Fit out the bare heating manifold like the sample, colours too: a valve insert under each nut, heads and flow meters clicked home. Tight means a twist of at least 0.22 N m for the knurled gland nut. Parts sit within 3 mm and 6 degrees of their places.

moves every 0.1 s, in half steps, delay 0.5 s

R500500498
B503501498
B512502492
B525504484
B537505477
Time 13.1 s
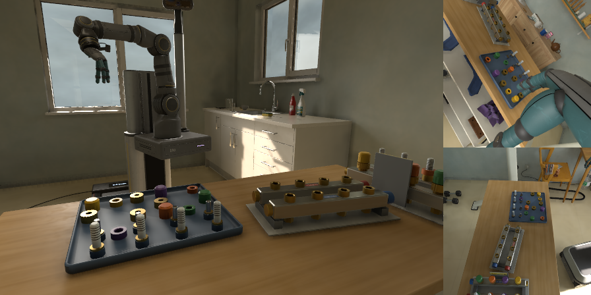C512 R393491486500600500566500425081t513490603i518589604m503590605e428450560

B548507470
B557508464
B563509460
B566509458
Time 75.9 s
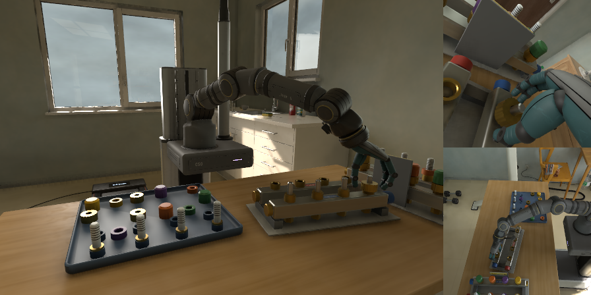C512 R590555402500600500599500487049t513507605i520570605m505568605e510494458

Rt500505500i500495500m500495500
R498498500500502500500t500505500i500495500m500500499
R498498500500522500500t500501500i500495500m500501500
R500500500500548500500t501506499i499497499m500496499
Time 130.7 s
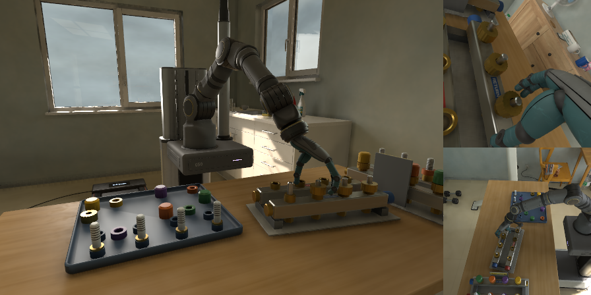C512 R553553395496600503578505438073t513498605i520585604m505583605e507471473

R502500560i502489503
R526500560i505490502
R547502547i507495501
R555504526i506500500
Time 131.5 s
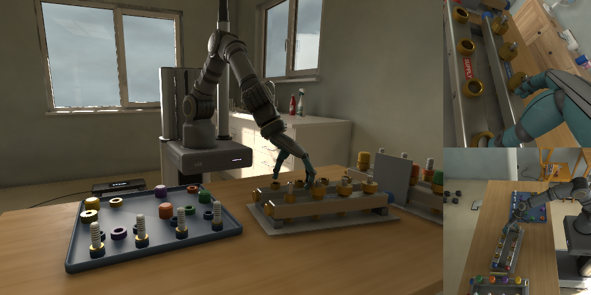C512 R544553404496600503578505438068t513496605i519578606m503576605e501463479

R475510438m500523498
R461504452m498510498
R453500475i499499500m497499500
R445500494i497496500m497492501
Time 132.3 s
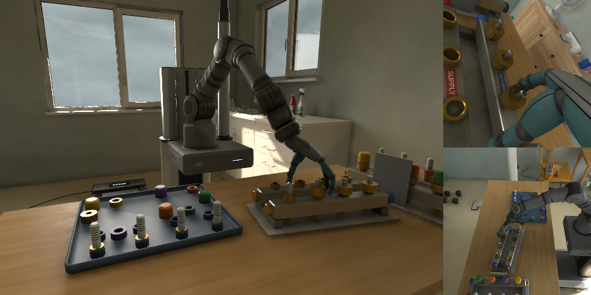C512 R549554396496600503580505440081t513496605i523588604m508594604e505469474

R540502550i506491502
R548502535i505498500
R558504514i502504500m502504500
R559506492i501507499m504511500e535524492
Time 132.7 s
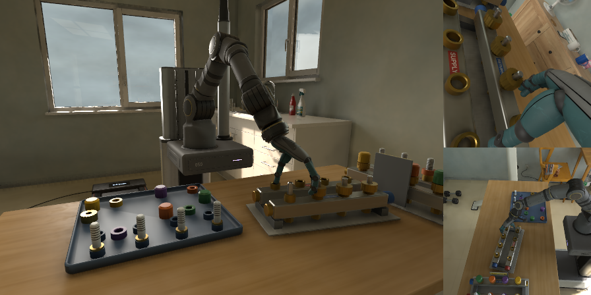C512 R541553398496600503578505438075t513496605i514584604m504583605e501465475

R541508466m503517500e534532478
R517508448m503524500
R489508437m501528500
R470508441m499519498
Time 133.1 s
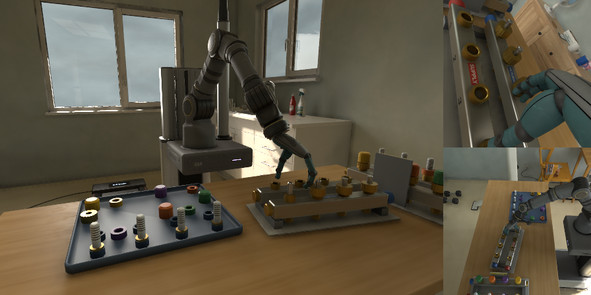C512 R547553405496600503578505438064t513496605i520576606m503570605e502463479

R456502464m498507498
R448500483i498498501m497494501
R447500508i497495502m497489502
R453500529i497490503m498489502
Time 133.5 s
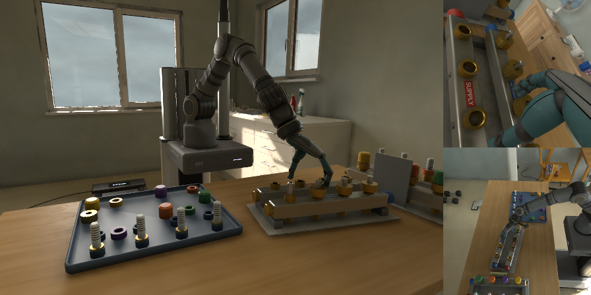C512 R553553401496600503580505440075t513496605i521582605m510584605e505467477

R462500538i499486504
R469500529i501485503
R484500502i502488502
R497500468i503497500
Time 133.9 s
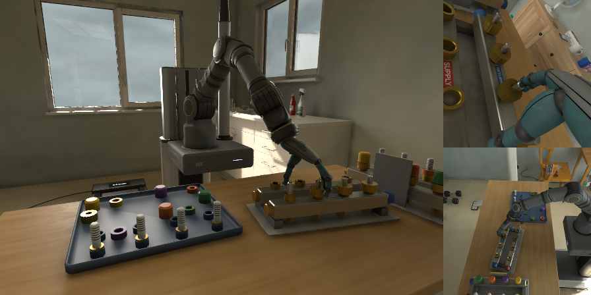C512 R545554395496600503579505439081t513496605i520593602m506589605e503468473

R517500454i502504500
R533502454
R549500471i501504500
R557500488
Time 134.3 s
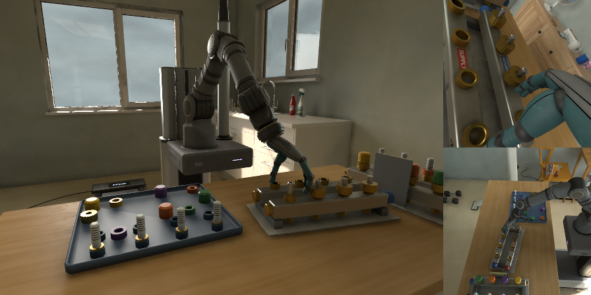C512 R540554399496600503579505439072t513496605i518579606m505583606e500465475

R561502508495500494500
R559506522493500491500
R542506522493500491500
hold
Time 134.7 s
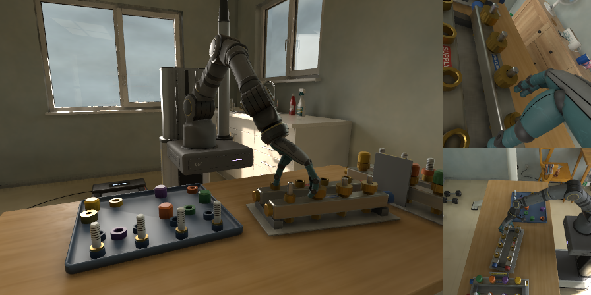C512 R542554393496600504579506439074t513496605i520582606m505583606e502468472

R507500505
hold
hold
hold
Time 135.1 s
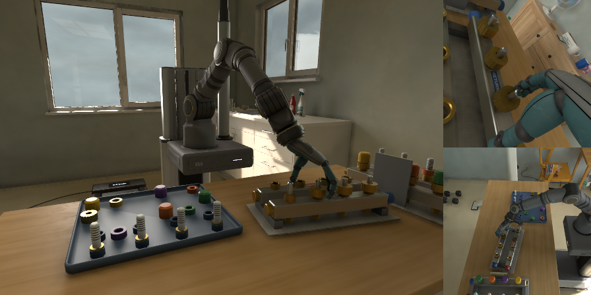C512 R553555394499600501579501439074t513496605i520583606m505583606e505471471

R502498498500470500500t500504500i500497500m500496500e496512482
R506500495500440500500
R505500493500416500500t500504500m500496500
R505500493500406500500t500504500i500498500m500496500
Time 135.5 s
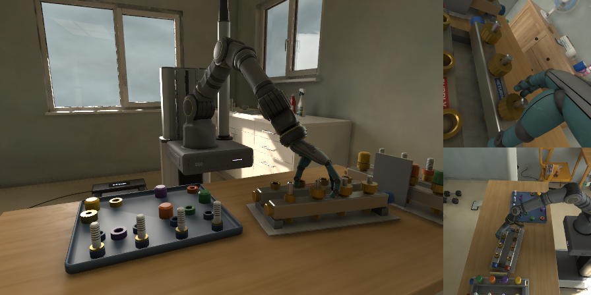C512 R554555395500600500579500439074t513496605i520583606m505583606e505470472

R506500495500404498500t500504500i500498500m500496500
R504500496500408498500t500504500m500495500
R502500498502434500500t500504500i500498500m500495500
R498500498502464500500t500504500m500495500
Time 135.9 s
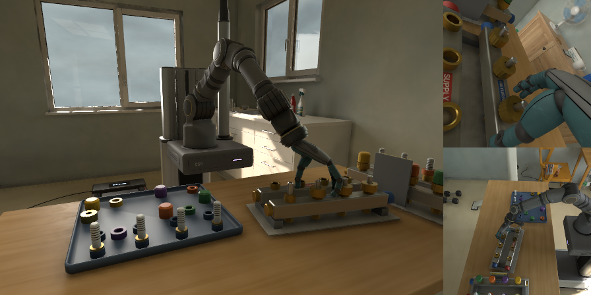C512 R555555395499600500592500460067t513500605i520580606m505579606e504473467

Rt500504500i500498500m500495500
Rt500504500m500495500
R500498500i500498500m500495500
Rt500504500m500495500
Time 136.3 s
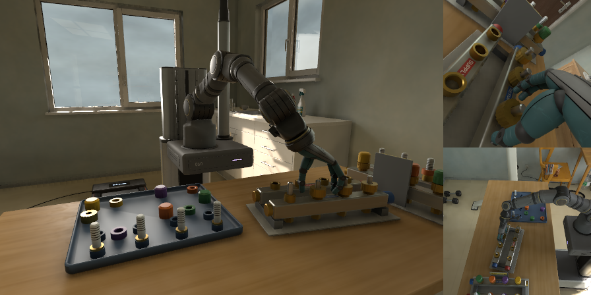C512 R556555394500600499600500505060t513503605i520578606m505575606e503482460

Ri500498500m500495500
Rt500504500m500494500
Rt500504500i500498500m500494500
Rt500504500m500494500
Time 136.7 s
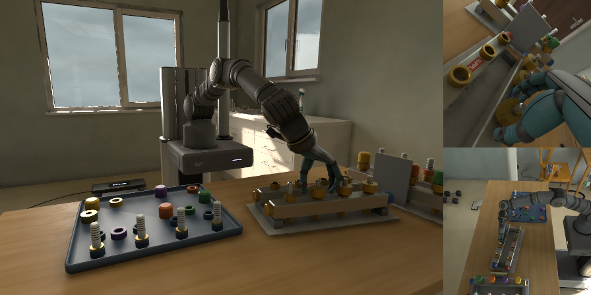C512 R556555394500600500599500515052t513508605i520576606m505569606e502487457

Rt500504500i500498500m500494500
R498500500500504500500t500504500m500499500
R498500500500522500500t500504500i500498499m500500499
R498500500500548500500t500499500i500498500
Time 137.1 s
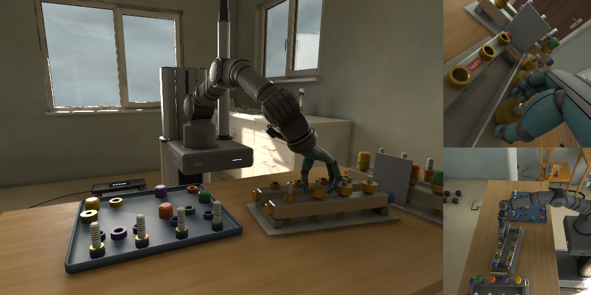C512 R556555394500600500599500515044t513512605i520574606m505563606e502487457

R500500500500582500500i500497499
R500500500500610500500i500495500e520422572
R498498500500628500500
R496500500500634502500i500495500
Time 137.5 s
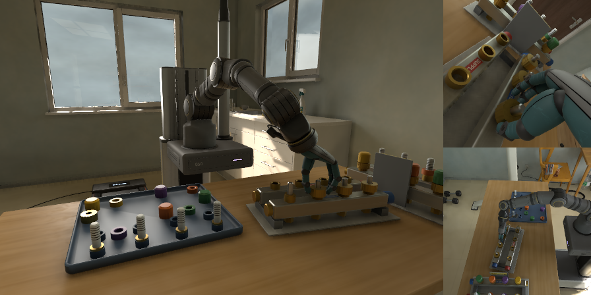C512 R556555394500600500599500514039t513515605i520572606m505560606e502487457

R496500498500636502500i500495500
R496500498498634500500i500495500
R498496498496622500500i500495500m500499500
R500492498494602501500i500498500
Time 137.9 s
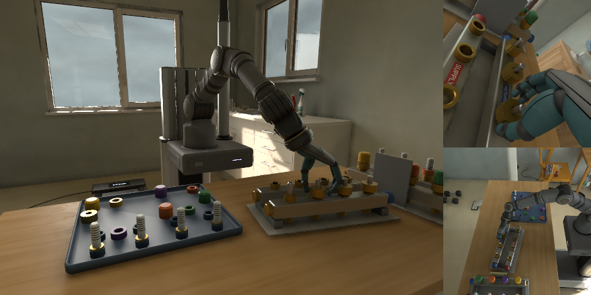C512 R556556394500600501592501461038t513514605i520567605m505561605e505475466

R502490498496568500500t500510498i499496499m500495498e584562568
Rt501520496i499492498m500490497e548542539
R502494500498514500500t502526492i499488497m499487495
R500496500t503523493
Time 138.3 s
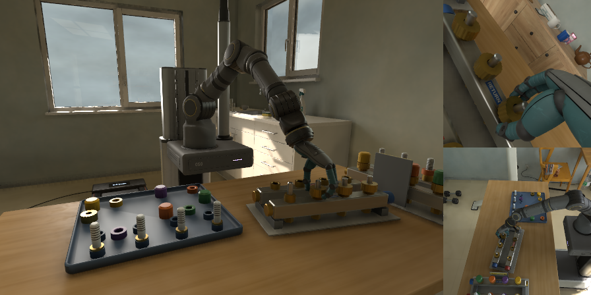C512 R555557394500600502542502409036t513514605i520562605m505563606e519474482

Rt503524492i498488497m499486495
Rt503524493i498488497
R500498498500512500500
R498498498500534500500
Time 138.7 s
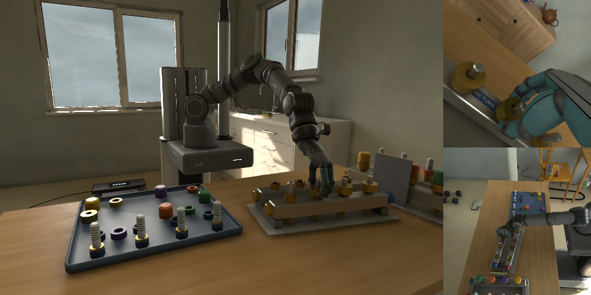C512 R556556394500600501514501401030t512518604i520560605m506561605e529481489

R498498498500556500500
R500496500500572502500
R500496500498578502500
R500496500498580502500
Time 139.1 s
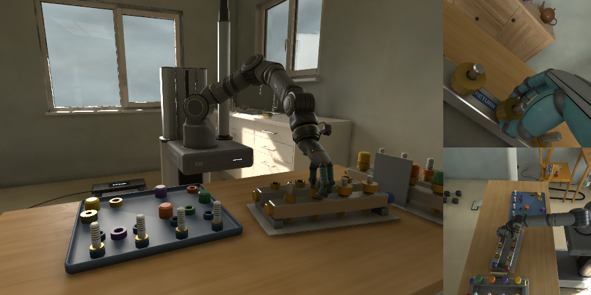C512 R556556394500600500512500401028t512519604i520560605m504560605e530482490

R498498500498566500500
R498498500498544500500
hold
Rt505524492i498488497
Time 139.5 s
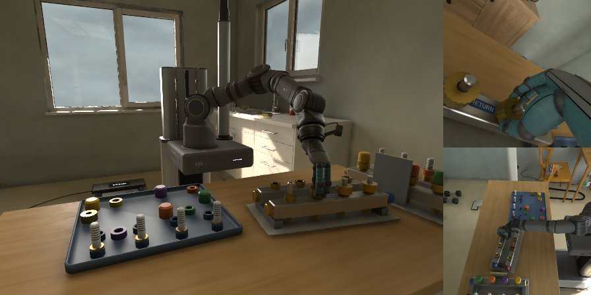C512 R556556394500600501478501403028t512519604i520559605m504560605e536493493

hold
hold
hold
hold
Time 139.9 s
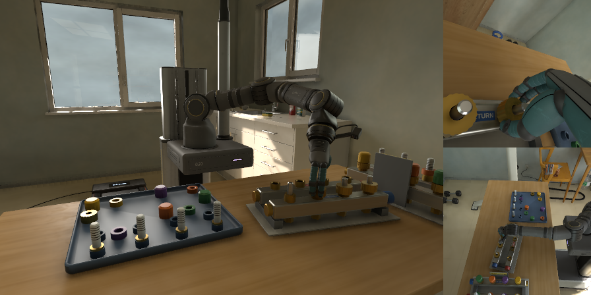C512 R556556394500600500451500413028t511519604i520559605m504560605e537500491

R498496500
R498494500
hold
hold
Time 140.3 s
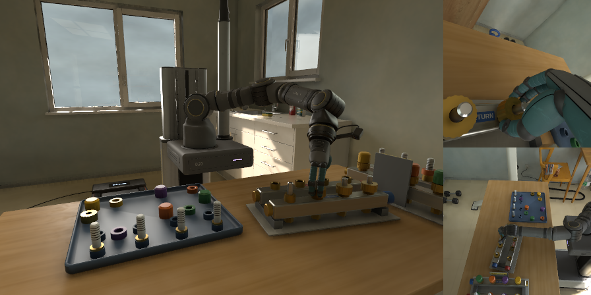C512 R556556394499600500450500414028t512519604i520560605m504560605e537501490

R498496500500522498500
R498496498500546498500
R498496498500560500500
R498496498500562500500
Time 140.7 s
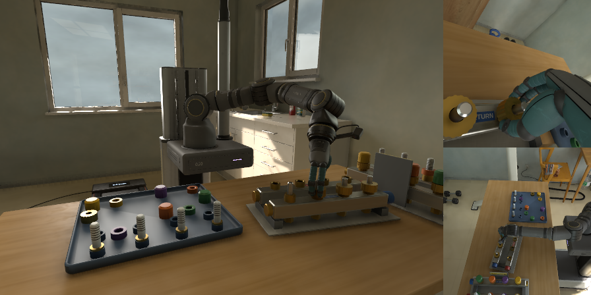C512 R556556394500600500450500413028t512519604i520560605m504560605e537501490

R498496500500560500500
R500494500500560500500t507524493
R498496500500548500500
R496496502
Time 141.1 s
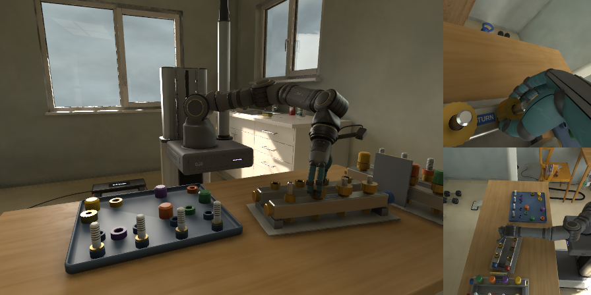C512 R556556394500600500435500424028t511519604i520560605m504560605e536504486

hold
Rt511524492
hold
R496496502502502500500
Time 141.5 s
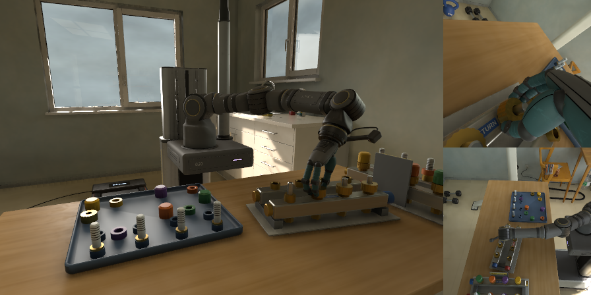C512 R556556393500600500414500448028t508519604i520559605m505561605e530509472

hold
Rt512524492i497487496
hold
hold
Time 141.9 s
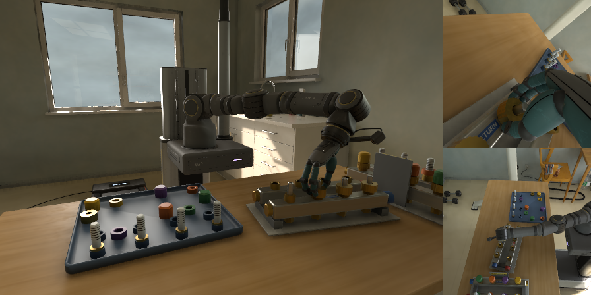C512 R556556393500600500412500452028t508519604i521559605m505561605e528510469

R498496502500500500500t508517496i498491498m500490497
R498496502500496500500t502505499i499497499m500497499
R498496502500486500500t499500500i501500500m500501500
R498496502500470500500t500499500i500501500m500501500
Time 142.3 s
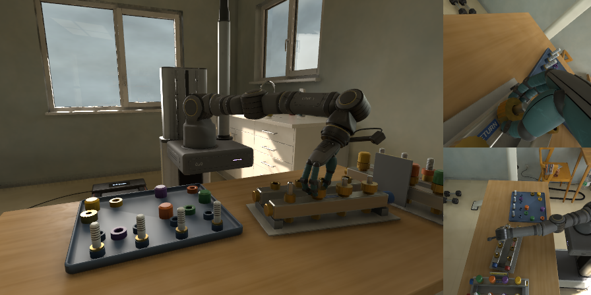C512 R556556393500600500412500452028t509519604i521559605m505561605e527511468

R498496502500444498500t500498500i500502500m500502500
R498496500500420500500t500498500i500502500m500502500e550456611
R496498502498402500500t501494500i500505500m500505500
R496498500498394500500t502495500
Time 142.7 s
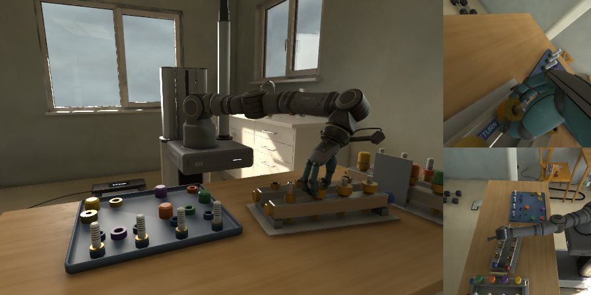C512 R556556393500600500413500450031t509518604i521560605m505562605e528510470

R496498500498392500500t503497500i499502500m500502500
R496498500498392500500m500499500
R496500500498392500500i499500500
R496500500498398500500e430394465
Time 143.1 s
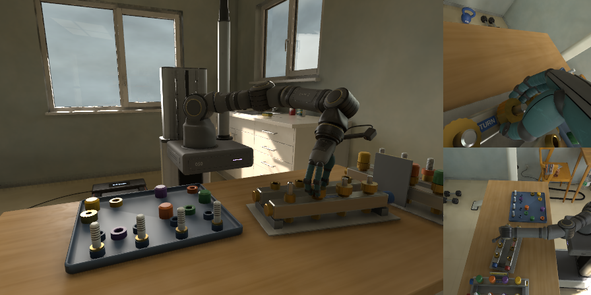C512 R556555393501600501432501427035t509516604i521562605m505564606e535505481

R498496498498426500500
R500494498498458500500t501501500
hold
hold
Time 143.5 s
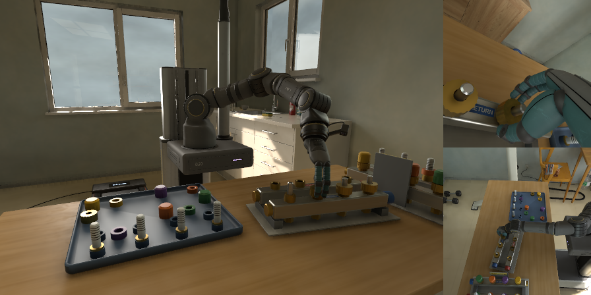C512 R556555394501600501485501401041t512512604i520566605m505567606e535492492

R498500498500498500500
hold
hold
hold
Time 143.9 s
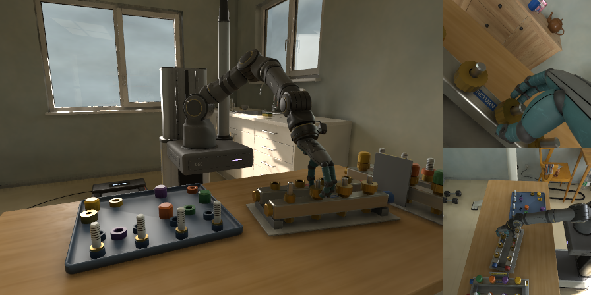C512 R556555394500600500525500403041t513513604i520566605m505566606e526478488

Rt500505500i500495500m500494499
hold
Rm500495500
Rt500499500i500495500m500496500
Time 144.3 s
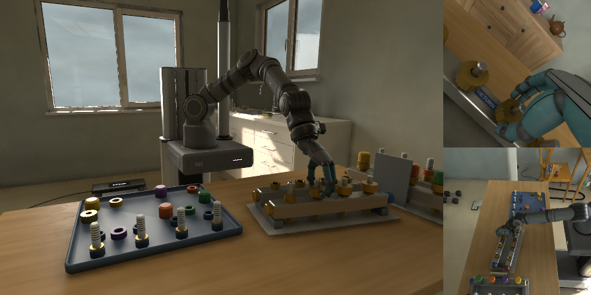C512 R556555394500600500526500403040t513513604i520566605m505566606e526478487

Ri500495500m500501500
hold
Rt500509499i500497499m500496499
Rt501518497i499494498m500491498
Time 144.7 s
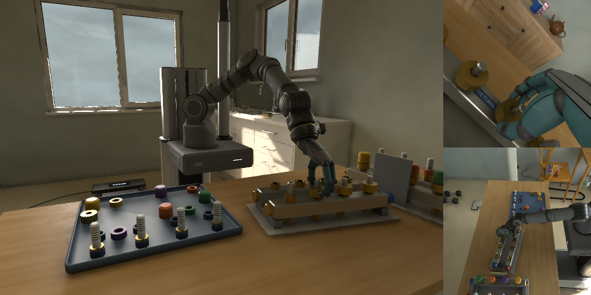C512 R556555394500600500526500403033t513516604i520561605m505561605e526478487

R498500500500512500500t501512498i499496499m500493499
R498500500500536500500t501513497i499494498m500494498
R498500498500556500500t501515496i499492498m500492497
R498500500500570500500t502518496i499491498m500491497
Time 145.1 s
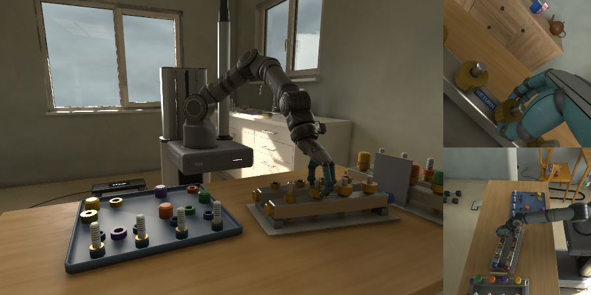C512 R556555393500600500526500403032t513515604i520559605m505561605e526478487

R498498498498574500500t504520495i498490498m500489497
R496498498498576500500t507523494i498489497m499488496
R496498498498564502500t509524493m499487495
R498498500500542500500t511524493
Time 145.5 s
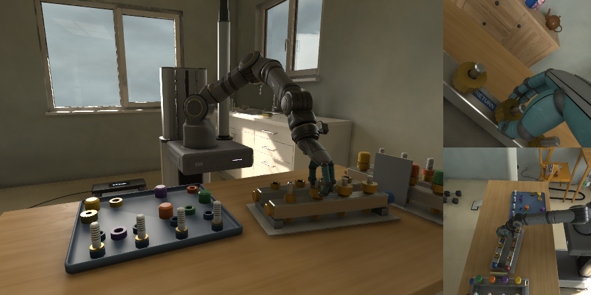C512 R556555394500600500516500401030t512517604i520559605m505560605e527480489

R498498500500522500500t513524493
hold
Rt516524493i497489497
hold
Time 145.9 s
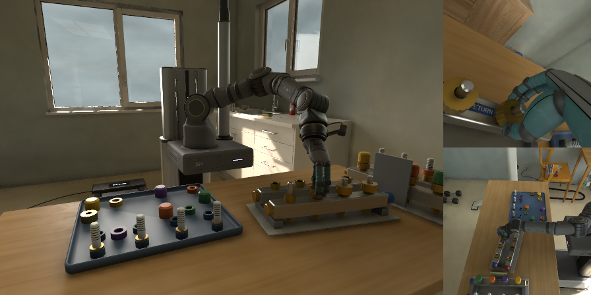C512 R556555393500600500477500403028t506518604i521558605m505560605e535492493

Rt514518496i498492498m499490497
Rt504506499i499497499m500497499
R498496500t499500500i501500500m500501500
Rt499499500i500501500m500501500
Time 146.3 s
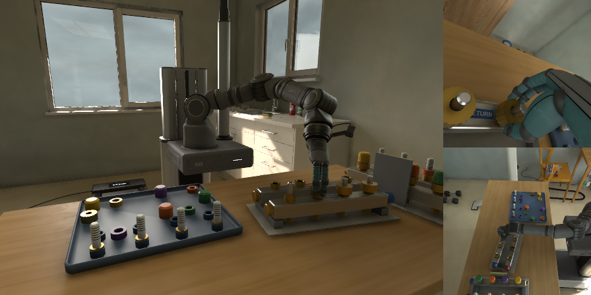C512 R556555393500600500465500407027t505519603i521557605m506560605e537497492

R498492500500500500500t500498500i500502500m500502500
R498466500500494500500t501498500i500502500m500502500
R494436499500486500500t502494500i500506500m500505500
R476414499500478500500t505495501i499506500m500505500e481442514
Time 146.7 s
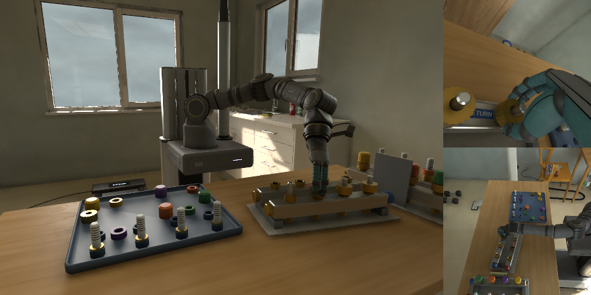C512 R556555393500600500465500407029t505518603i521558605m506561605e537497492

R447410497500474500500t506496501m500503500
R409430497500470500500t506499501
R379456497500470500500
R357480497502468500500t503501500
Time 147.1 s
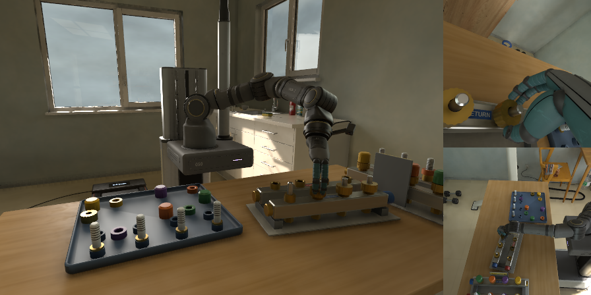C512 R556551393500600500467500406035t504515603i522562605m506564605e536494493

R349492498502468500500
R347498498500468500500
R349500498500468502500e393418473
R349504498500468502500e384430468
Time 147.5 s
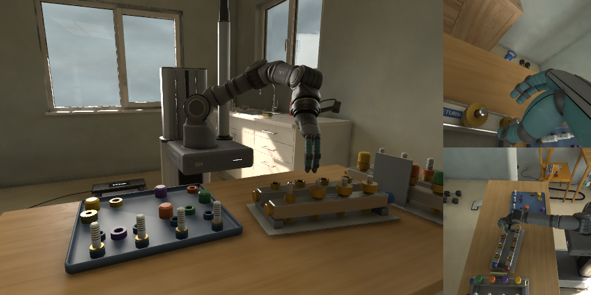C512 R545539393500600500482500402043t511511605i520566605m506567605e531481496

R349506496500468502500e380442464
R349506496500468500500e382456464
R349506496500468500500
R351508496500468500500
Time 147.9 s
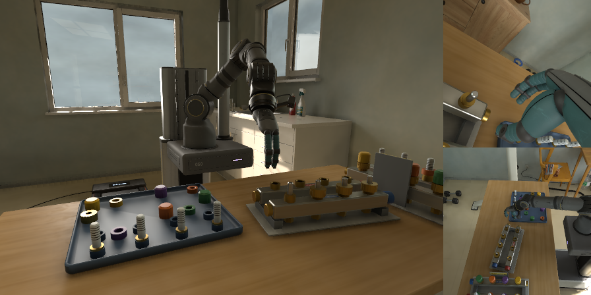C512 R520538393501600500499500400042t512512604i520566605m506567605e515465493

R349512496500468500500
R349516496498468500500
R349520496498468500500
R349524496498468500500
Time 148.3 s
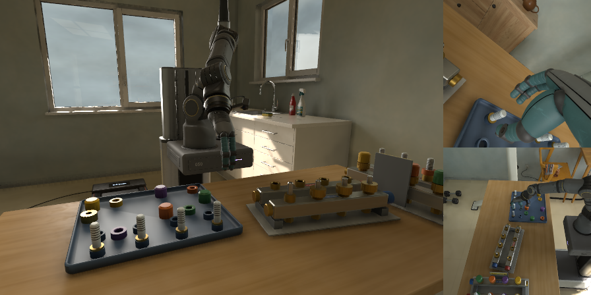C512 R496539392500600500517500401042t512512604i520566605m506567605e496457487

R351528498500468500500
R351532498500468500500e441552422
R353538497500468500500
R357548497500468502500
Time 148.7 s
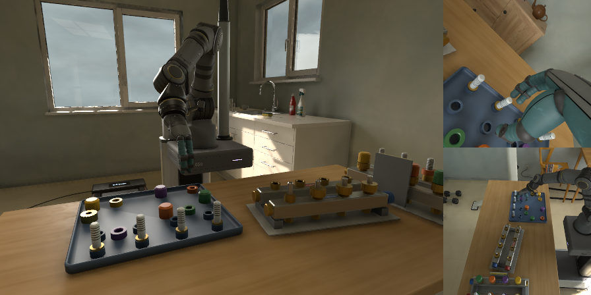C512 R476541392500600501532500405042t512512604i520566605m506567605e487457482

R361558499500468502500
R375570499500470500500
R393580499500472500500
R426578500498478500500
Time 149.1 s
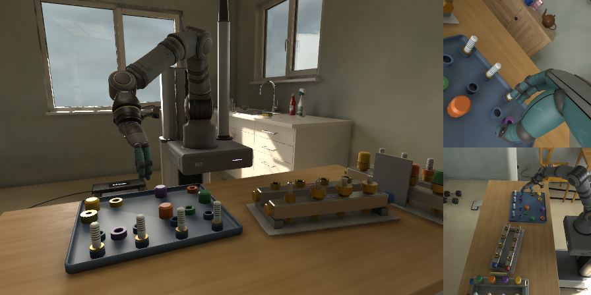C512 R449546391500600500550500414042t512512604i520566605m506567605e476465467

R456568501498482500500
R480546500
hold
hold
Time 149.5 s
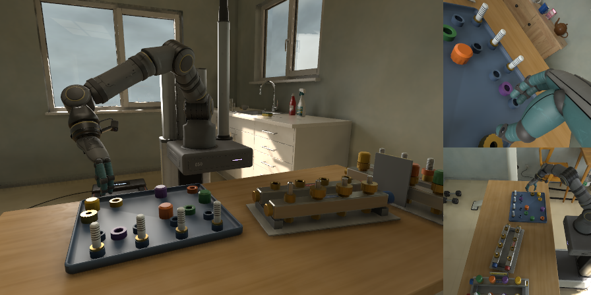C512 R428557391500600501565500424042t512512604i520566605m506567605e461479457

hold
hold
hold
hold
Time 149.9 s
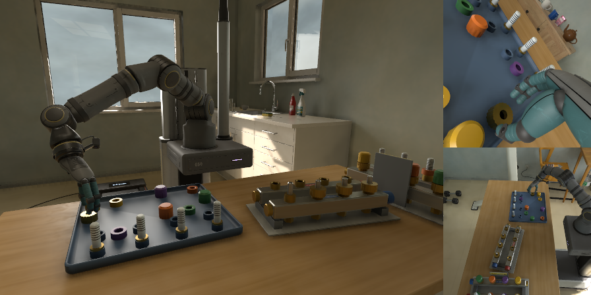C512 R422565391500600500570500429042t512512604i520566605m506567605e455487455

R502500500
hold
hold
hold
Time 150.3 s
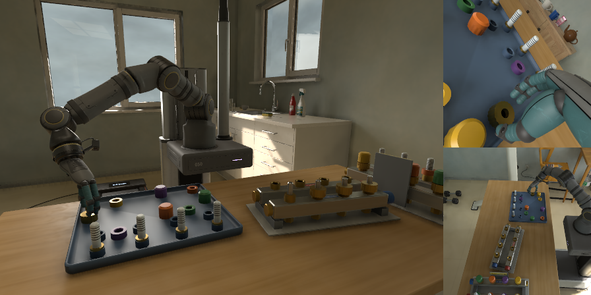C512 R422566391500600500570500429042t512512604i520566605m506567605e455487454

R502518500
R504534500
R504534502
hold
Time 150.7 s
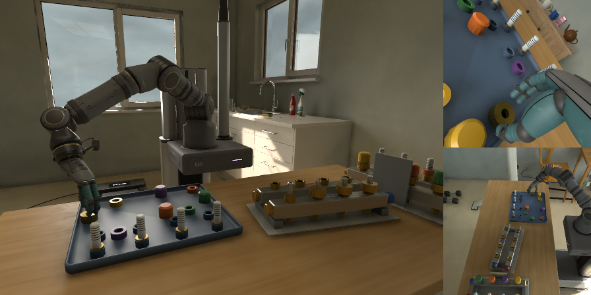C512 R422566391500600500570500429042t512512604i520566605m506567605e455487454

R502506500
hold
hold
hold
